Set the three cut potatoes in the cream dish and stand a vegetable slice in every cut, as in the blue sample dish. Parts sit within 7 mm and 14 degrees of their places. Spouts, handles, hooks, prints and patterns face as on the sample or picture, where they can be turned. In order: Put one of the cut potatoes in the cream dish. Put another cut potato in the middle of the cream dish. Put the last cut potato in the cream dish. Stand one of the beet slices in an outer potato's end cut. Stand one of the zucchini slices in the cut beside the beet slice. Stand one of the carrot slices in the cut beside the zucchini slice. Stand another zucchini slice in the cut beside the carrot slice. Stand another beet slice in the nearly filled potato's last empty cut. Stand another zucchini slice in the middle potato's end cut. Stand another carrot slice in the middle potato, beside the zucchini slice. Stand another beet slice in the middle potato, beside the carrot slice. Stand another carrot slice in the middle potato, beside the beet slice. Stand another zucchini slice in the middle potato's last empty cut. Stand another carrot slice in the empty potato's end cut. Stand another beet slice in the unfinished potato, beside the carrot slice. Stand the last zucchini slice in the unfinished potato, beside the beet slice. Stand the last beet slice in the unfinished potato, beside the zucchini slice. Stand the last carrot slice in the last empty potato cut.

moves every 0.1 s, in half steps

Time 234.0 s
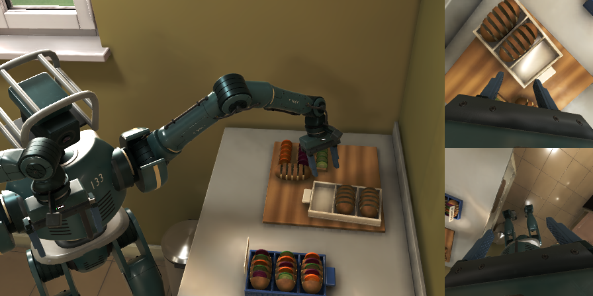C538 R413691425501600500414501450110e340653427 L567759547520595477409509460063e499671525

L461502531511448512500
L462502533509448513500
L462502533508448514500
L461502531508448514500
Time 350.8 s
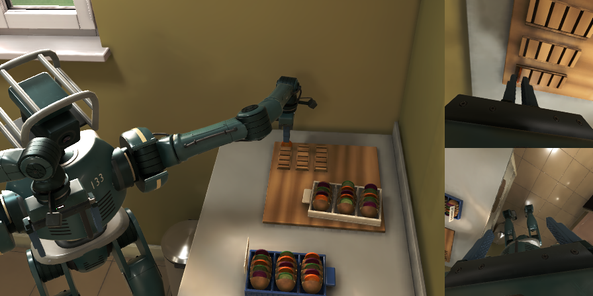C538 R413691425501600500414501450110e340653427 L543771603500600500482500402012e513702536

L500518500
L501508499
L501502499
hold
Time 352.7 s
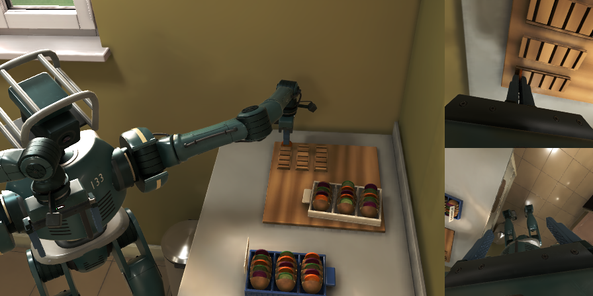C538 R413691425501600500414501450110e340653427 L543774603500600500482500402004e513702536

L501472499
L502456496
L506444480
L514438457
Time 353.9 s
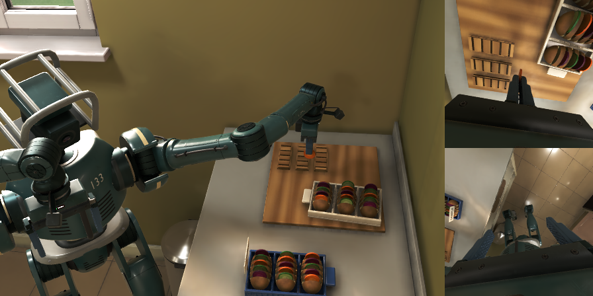C538 R413691425501600500414500450110e340653427 L557755565500600500477501403004e509695505

L536496406499504501500
L534502413
L526512434500502500500
L514522462
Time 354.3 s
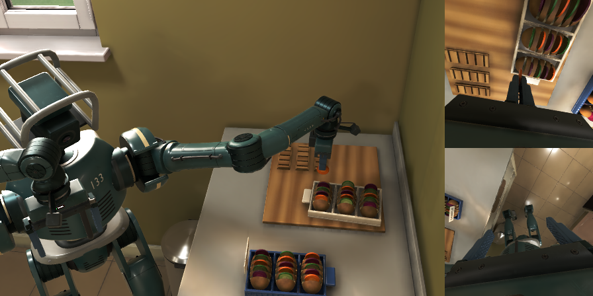C538 R413691425501600500414501450110e340653427 L565755544499600501474500403004e507697496

L505522485
hold
L500502500
hold
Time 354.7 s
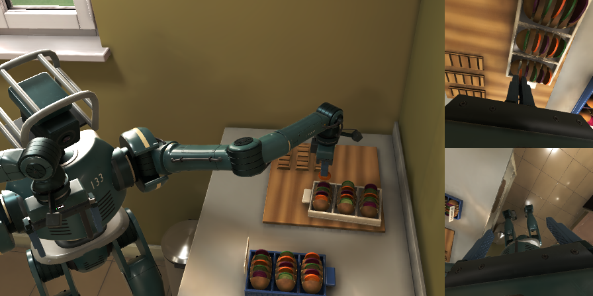C538 R413691425501600500414501450110e340653427 L566758541500600500474500403004e507698495

hold
L500506503496500501500
L501512504493500501500
L501518504490500501500
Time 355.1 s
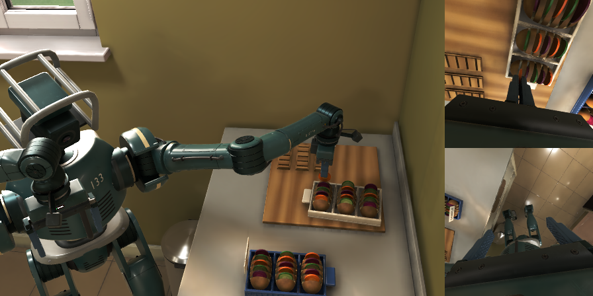C538 R413691425501600500414501450110e340653427 L566759542499600498474497403004e507699497

L501522504491500503500
L500522503
L500522500
L499516499503500497500
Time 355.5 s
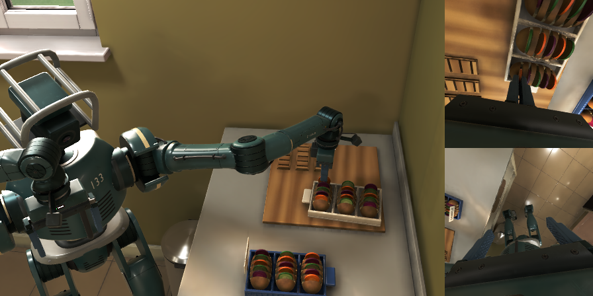C538 R413691425501600500414501450110e340653427 L566764542498600494474493404004e509700499

L499512499506500497500
L500506497510500499500
L500504497511500498500
L499502499509500497500
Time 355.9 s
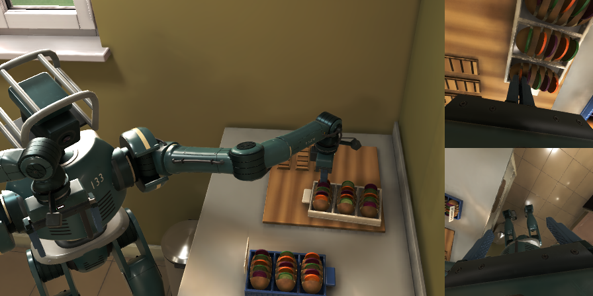C538 R413691425501600500414501450110e340653427 L566766542500600501474501403004e507702495

hold
hold
hold
L501500499500500500510
L501500499500500500508
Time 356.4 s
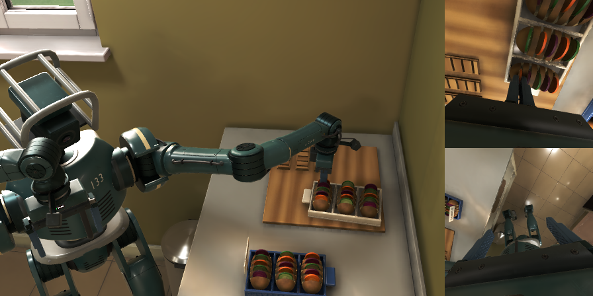C538 R413691425501600500414501450110e340653427 L565766542500600502474502403004e507702494

L500500500
hold
hold
hold
L500498500
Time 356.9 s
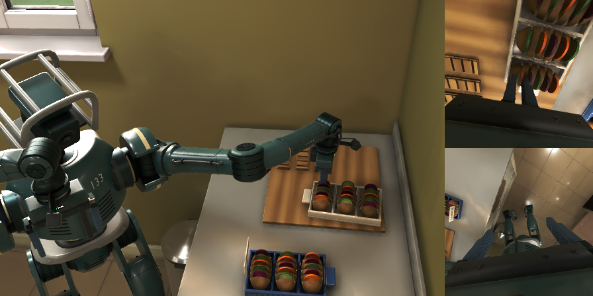C538 R413691425501600500414501450110e340653427 L566766542500600502474502403012e507702494

L500488500
L500478500
L501472499
L500470500
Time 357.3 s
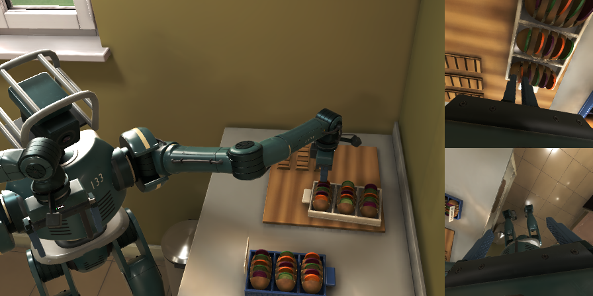C538 R413691425501600500414501450110e340653427 L566763542500600502474502403012e507700494

L500482500
L500494500
hold
hold
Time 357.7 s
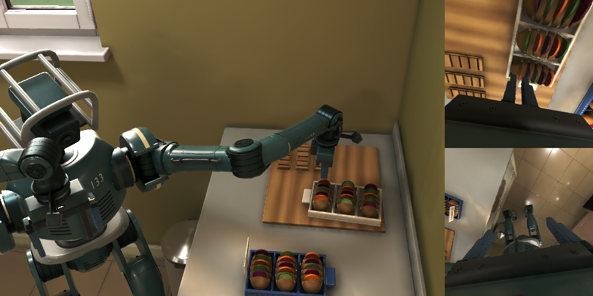C538 R413691425501600500414501450110e340653427 L566759542500600502474502403012e506699494

L503488500500500500540
L504474499500500500540
L507456499500500500540
L510442496499500501540
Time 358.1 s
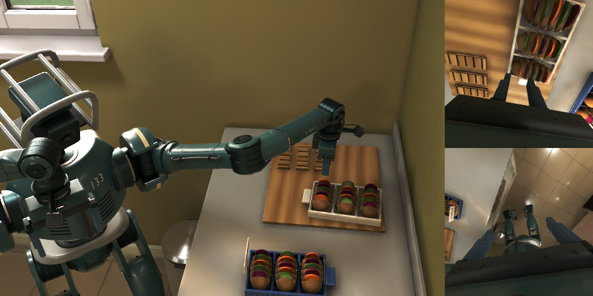C538 R413691425501600500414501450110e340653427 L567752542500600502474502403039e506697496

L510436496497500500540
L511436498499500499540
L511436498500500500540
L511440498499500501540
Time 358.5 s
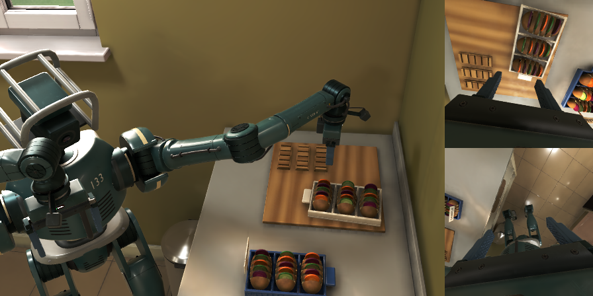C538 R413691425501600500414501450110e340653427 L569737541500600501474501403075e506691500

L509452497499500501540
L506468497
L504484499
hold
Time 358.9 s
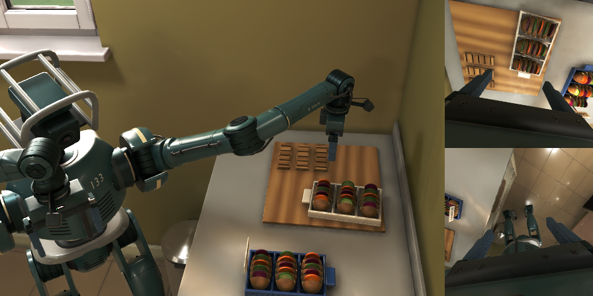C538 R413691425501600500414501450110e340653427 L570731541500600500474500403110e506688504

hold
hold
hold
hold
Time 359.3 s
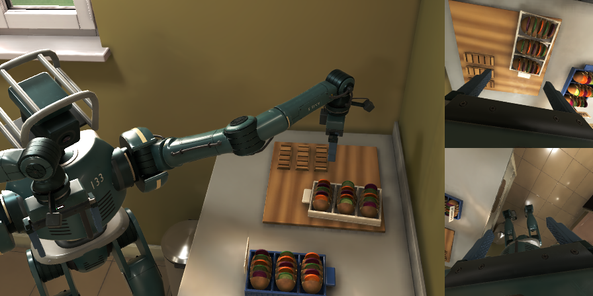C538 R413691425501600500414501450110e340653427 L570731541500600500474500403110e506688504

hold
hold
hold
hold
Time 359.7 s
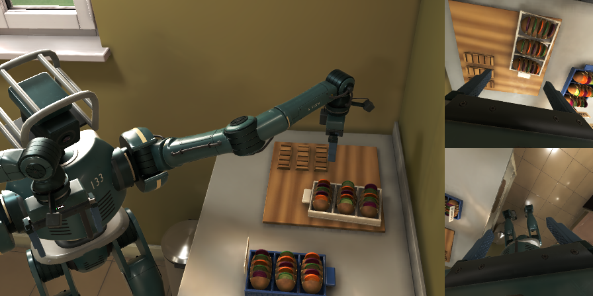C538 R413691425501600500414501450110e340653427 L570731541500600500474500403110e506688504

done
